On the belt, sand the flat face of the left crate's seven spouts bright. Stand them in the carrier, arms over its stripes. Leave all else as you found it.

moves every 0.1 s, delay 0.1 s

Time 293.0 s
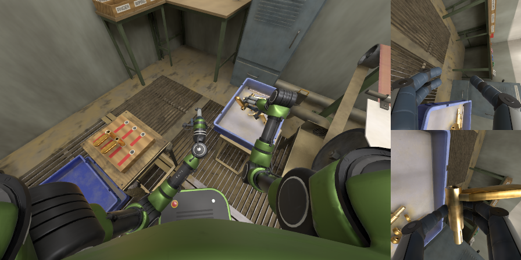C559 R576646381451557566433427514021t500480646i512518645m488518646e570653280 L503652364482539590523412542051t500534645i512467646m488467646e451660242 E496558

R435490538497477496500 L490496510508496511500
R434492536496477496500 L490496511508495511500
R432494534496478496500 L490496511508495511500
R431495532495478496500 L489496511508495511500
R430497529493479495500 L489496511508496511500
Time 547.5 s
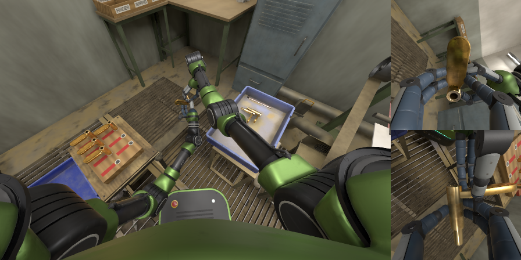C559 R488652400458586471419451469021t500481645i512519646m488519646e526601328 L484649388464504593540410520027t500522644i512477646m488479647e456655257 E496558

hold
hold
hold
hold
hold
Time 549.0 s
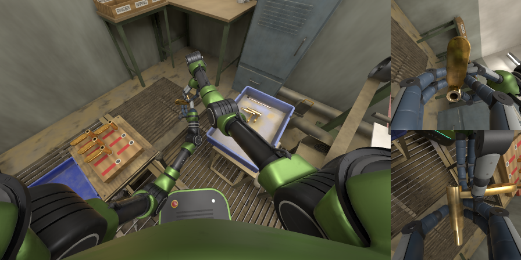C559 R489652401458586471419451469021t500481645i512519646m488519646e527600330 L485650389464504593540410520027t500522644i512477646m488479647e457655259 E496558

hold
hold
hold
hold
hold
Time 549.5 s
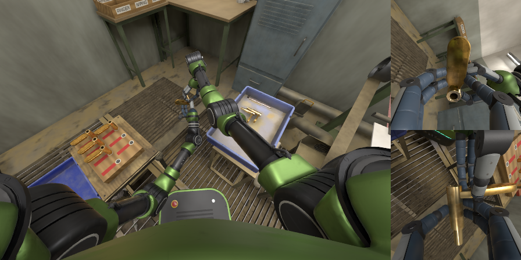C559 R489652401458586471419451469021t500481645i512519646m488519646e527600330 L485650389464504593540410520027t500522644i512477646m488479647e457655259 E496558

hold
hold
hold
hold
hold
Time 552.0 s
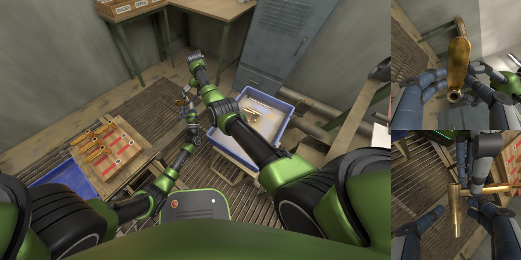C559 R490650402458586471419450469040t500471646i512528646m488528647e527599330 L484652389463505593539410520028t500523645i512477646m488479646e456655258 E496558

R549487514504494497500 L454503477495488486500
R559500514505492496500 L449493475493485483500
R563511511505491495500 L447488475491485482500
R565519508505490494500 L448486474489485481500
R565522506505490494500 L448486474488486481500
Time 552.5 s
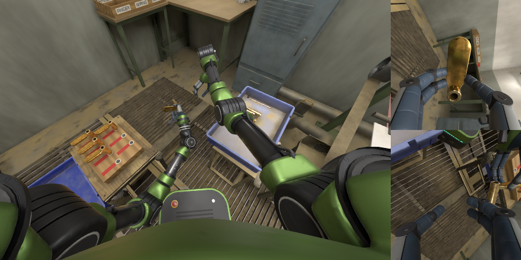C559 R509648407464589472420456460040t500471646i512528646m488528647e534600332 L466653380452520585518407532028t500523645i512477646m488479646e452657250 E496558

R566523504505490494500 L447486473488487481500
R566523503505490494500 L445488472488487481500
R566522502506491493500 L443488471488487481500
R566520502506491493500 L442489470487487481500
R567519502507491494500 L442489470487487482500
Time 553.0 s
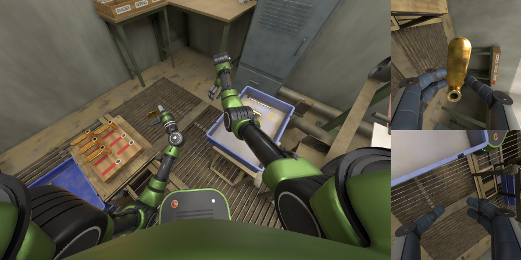C559 R535657410475593474423465447040t500471646i512528646m488528647e545609330 L445650369447547571487413548028t500523645i512477646m488479646e447657243 E496558

R568517502507491495500 L442490470487487482500
R568515502507490495500 L443489470488487482500
R568514502508490495500 L443489471488486482500
R568513502508490495500 L444488472488486482500
R569513501508491495500 L444486473487486481500
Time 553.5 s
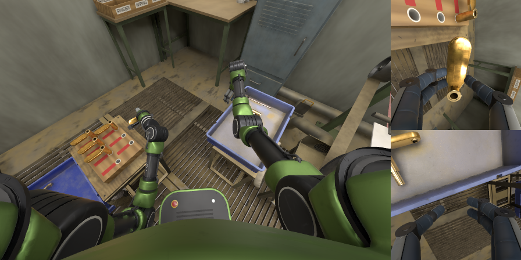C559 R561664411484597481428475435040t500471646i512528646m488528647e555617326 L422647358451570551458429557028t500523645i512477646m488479646e446657241 E496558

R569513500508491495500 L445484474487487481500
R569513499508491495500 L444482475487487481500
R568514498508491495500 L444480475487488481500
R566518496507492495500 L443482474487489481500
R563525495507493494500 L443487472488490481500
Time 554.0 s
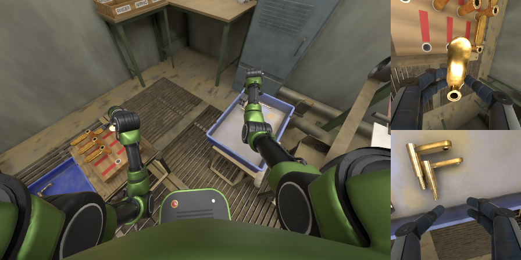C559 R587669412492599489436487425040t500471646i512528646m488528647e566623321 L401642347465589530432454557028t500523645i512477646m488479646e444656253 E496558

R553532494506494495500 L451499475490492484500
R535537496504496496500 L467515482493494490500
R519534497 L483523490496497495500
R507523498 L494520495
hold
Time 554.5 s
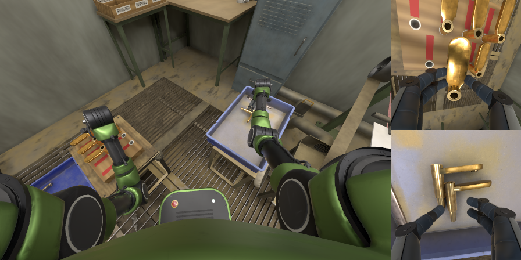C559 R603682412498600494440494420040t500471646i512528646m488528647e573626317 L387645340479596517421473555028t500523645i512477645m488479646e437654262 E496558

hold
R500500499 L500499499
hold
hold
hold
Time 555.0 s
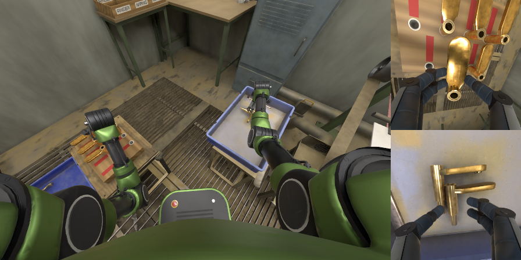C559 R604684411498600495440495420040t500471646i512528646m488528647e573626316 L387647340479596517421473555028t500523645i512477645m488479646e437655260 E496558

hold
R500499500
hold
hold
hold
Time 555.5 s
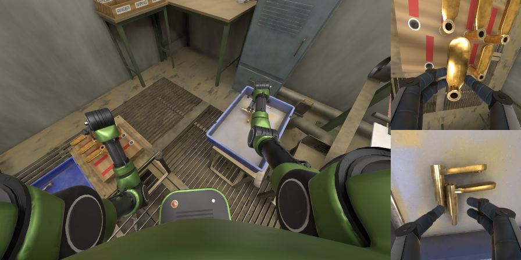C559 R604684412498600495440495420040t500471646i512528646m488528647e573626316 L387647340479596517421473555028t500523645i512477645m488479646e437655260 E496558

R499499499
hold
hold
R500499499
hold
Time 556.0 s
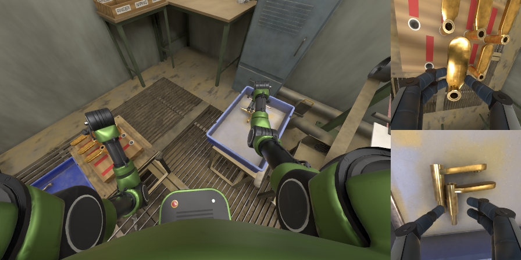C559 R604684412498600495440495420040t500471646i512528646m488528647e573626316 L387647340479596517421473555028t500523645i512477645m488479646e437655260 E496558

hold
hold
hold
Li500517494m500518493
hold
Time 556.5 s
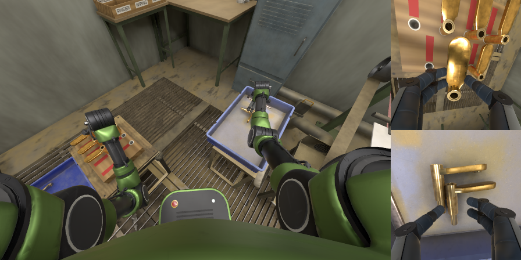C559 R604684412498600495440495420040t500471646i512528646m488528647e573626316 L387647340479596517421473555028t500523645i512477645m488479646e437655260 E496558

hold
hold
hold
hold
hold
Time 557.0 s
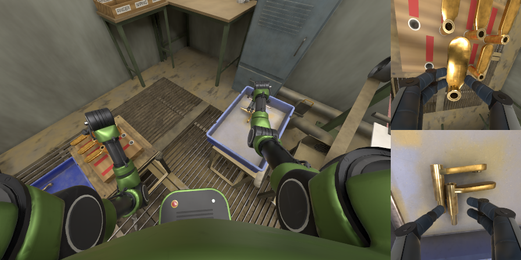C559 R604684412498600495440495420040t500471646i512528646m488528647e573626316 L387647340479596517421473555028t500523645i512477646m488479646e437655260 E496558

hold
hold
hold
hold
hold
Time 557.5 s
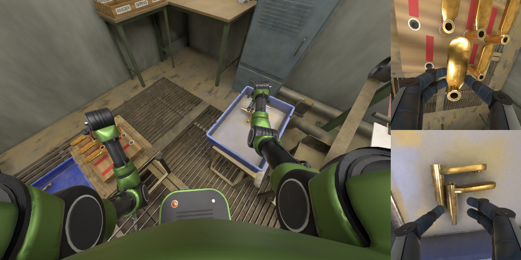C559 R604684412498600495440495420040t500471646i512528646m488528647e573626316 L387647340479596517421473555028t500523645i512477646m488479646e437655260 E496558

hold
hold
hold
R498501498499501499500 L501507499502499500500
R496504497498502498500 L502515499503498500500
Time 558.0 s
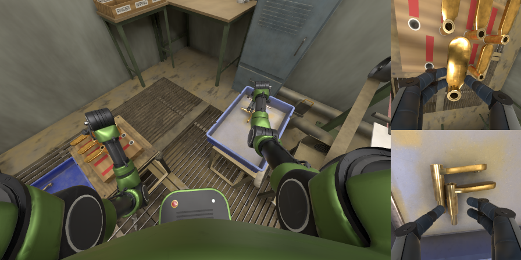C559 R604684412498600495440495420040t500471646i512528646m488528647e573626316 L387647340479596517421473555028t500523645i512477646m488479646e437655260 E496558

R495511497497502498500 L502519498
R496516498 L502517498
R498518499 L502512499
R499518499 L502509499
R500513499 L502505498
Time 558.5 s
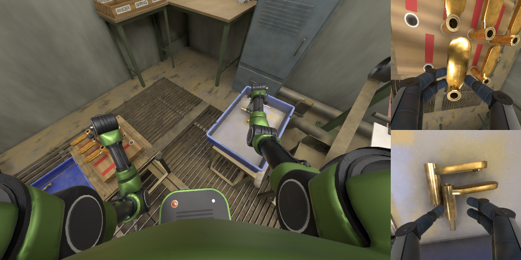C559 R602689411500600492439493421040t500471646i512528646m488528647e572625318 L387654340478596519420472553028t500523645i512477646m488479646e440656255 E496558

R500509498 L503502497
R498506496 L504501496
R496505493 L504500496
R494504491500500500500t500497501 L504501496
R493503490 L503502497500500499500
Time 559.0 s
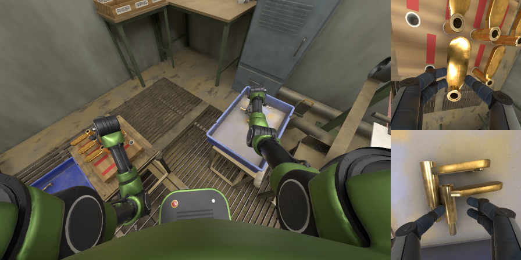C559 R604693407500600492438494422039t500472645i512528646m488528647e573627314 L390657338478596519421471554028t500523645i512477646m488479646e441658251 E496558

R495502492 L500502500498500497500
R497502495 L497502502497500495500
R500505498
R501508500t500502500 L498500501497500497500
R501511500 L499499500
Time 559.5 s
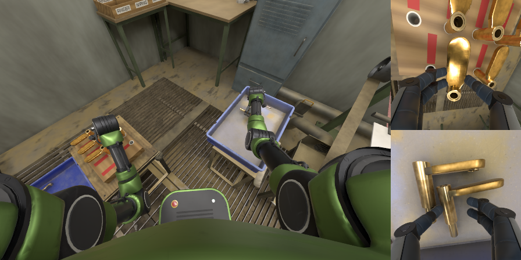C559 R603694405501600493438495422042t500468646i512528646m488528647e572630312 L390659338482597518420475554028t500523645i512477646m488479646e440658252 E496558

R501511499t500503499
R501507499t500503499
Rt500503499
hold
Rt500502500
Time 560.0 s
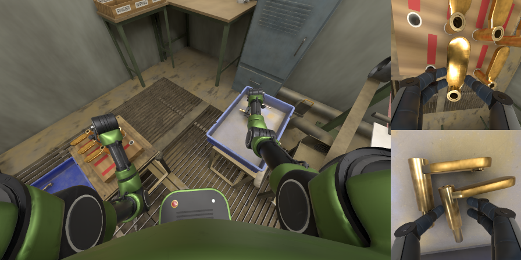C559 R603697406500600492438494422040t500471645i512528646m488528647e572629313 L389659338482597516419476554028t500523645i512477646m488479646e440658254 E496558

hold
hold
R502500500501497501500t500501500i500498500m500497500 L496500503497501495500
R503501501501495501500t500499500i500496500m500495500 L492501506494501491500
R504502502502493502500i500496500m500495500 L488503510491501488500
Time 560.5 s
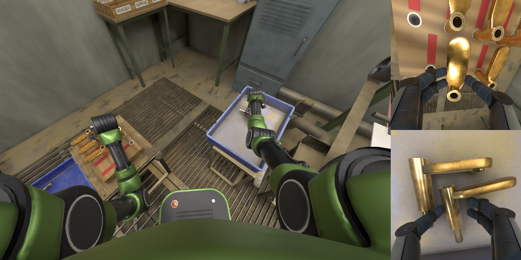C559 R603697406500600492439494421038t500471645i512527646m488526647e572629313 L389659339484597515419478555028t500523645i512477646m488479646e439657254 E496558

R504502503502492502500i500496500m500495500 L486504511490501487500
Ri500496500m500495500 L487507511491501488500
R502501501501495501500i500496500m500495500 L489509509492501490500
Ri500496500m500495500 L493510506495500493500
Ri500496500m500498500 L496510502
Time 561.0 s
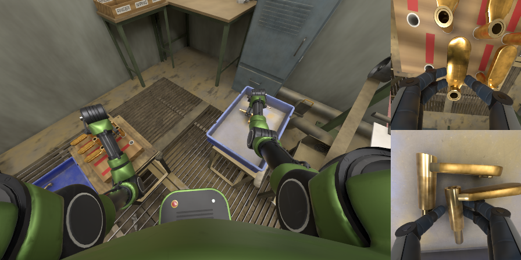C559 R605698407499600494446494416030t500473645i512521646m488519647e574629312 L385662342499600504418497557028t500523645i512477646m488479646e432654265 E496558

Ri500496501m500500499 L499509500
Ri500496500 L500508499
Rt500504500i500497499m500494499 L500505499
Rt500511497i500491496m500488497
Rt500519494i500486494m500483494
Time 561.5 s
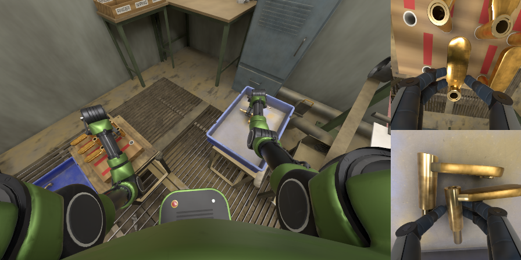C559 R605698407499600495446495416026t500474645i512517647m488517646e574629312 L384665343501600502418500557028t500523645i512477646m488479646e432654266 E496558

Rt500519493i500486494m500484494
Rt500519493i500485494m500483493
hold
hold
hold
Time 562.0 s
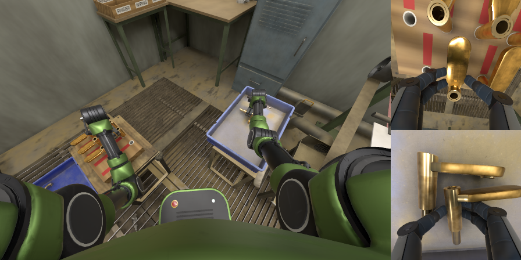C559 R605698407498600494446494416021t500477644i512515645m488515646e574629312 L384665343501600502418500557028t500523645i512477646m488479646e432654266 E496558

hold
hold
hold
hold
hold
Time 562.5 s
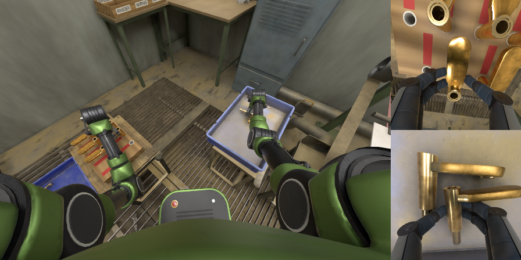C559 R605698407498600494446494416021t500477644i512515645m488515646e574629312 L384665343501600502418500557028t500523645i512477646m488479646e432654266 E496558

hold
hold
hold
hold
hold
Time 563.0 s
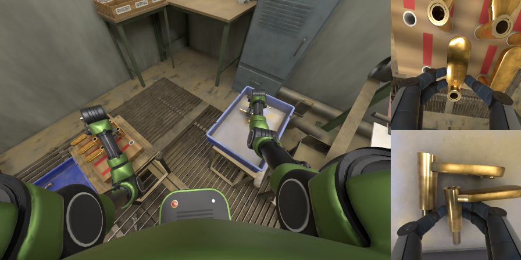C559 R605698407498600494446494416021t500477644i512515645m488515646e574629312 L384665343501600502418500557028t500523645i512477646m488479646e432654266 E496558

hold
hold
hold
hold
hold
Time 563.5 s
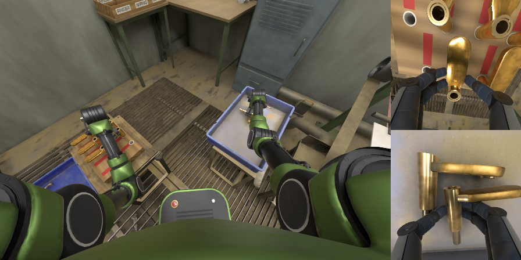C559 R605698407499600494446494416021t500477644i512515645m488515646e574629312 L384665343501600502417500557028t500523645i512477646m488479646e432654266 E496558

hold
hold
hold
L500498499
hold
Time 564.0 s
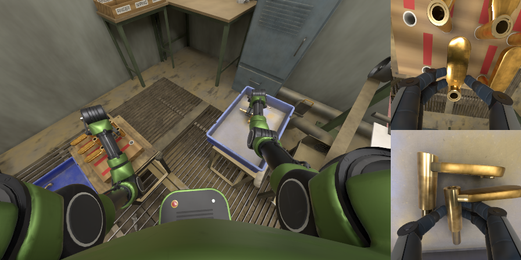C559 R605698407499600494446494416021t500477644i512515645m488515646e574629312 L384665343501600502417500557028t500523645i512477646m488479646e432654266 E496558

hold
hold
hold
hold
hold
